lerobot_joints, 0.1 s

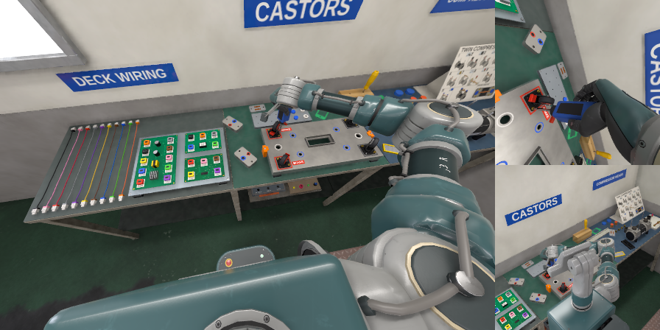R joints 76 52 -90 97 36 -61 31, 643 -261 221, 16 -47 -87, 94 33 -1, 36, tips 13 21 124, 22 71 125, 4 73 125, -12 74 121, -27 88 110. Torso joints 792. Base. Head -10 60. Camera 122 -16 717, 49 -8 -87, -17 -98 0
{"j1.pos": 76.4, "j2.pos": 52.3, "j3.pos": -90.4, "j4.pos": 96.6, "j5.pos": 35.6, "j6.pos": -61.3, "j7.pos": 31.0, "grip.pos": 37, "thumb_x.pos": 13.3, "thumb_y.pos": 21.3, "thumb_z.pos": 124.3, "index_x.pos": 21.6, "index_y.pos": 71.3, "index_z.pos": 125.3, "middle_x.pos": 4.2, "middle_y.pos": 72.9, "middle_z.pos": 125.5, "ring_x.pos": -12.4, "ring_y.pos": 74.4, "ring_z.pos": 121.5, "little_x.pos": -27.2, "little_y.pos": 87.9, "little_z.pos": 109.6, "t1.pos": 792.4, "forward.pos": 0.0, "left.pos": 0.0, "turn_left.pos": 0.0, "pan.pos": -10.0, "tilt.pos": 59.9}

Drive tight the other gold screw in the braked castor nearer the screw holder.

{"j1.pos": 76.8, "j2.pos": 54.2, "j3.pos": -90.4, "j4.pos": 97.7, "j5.pos": 37.3, "j6.pos": -57.5, "j7.pos": 26.1, "grip.pos": 22, "thumb_x.pos": 25.1, "thumb_y.pos": 64.9, "thumb_z.pos": 104.3, "index_x.pos": 20.5, "index_y.pos": 49.7, "index_z.pos": 118.1, "middle_x.pos": 4.7, "middle_y.pos": 59.0, "middle_z.pos": 121.8, "ring_x.pos": -12.0, "ring_y.pos": 67.6, "ring_z.pos": 120.5, "little_x.pos": -27.0, "little_y.pos": 87.9, "little_z.pos": 109.7, "t1.pos": 792.8, "forward.pos": -0.1, "left.pos": -0.2, "turn_left.pos": 0.0, "pan.pos": -9.9, "tilt.pos": 59.8}
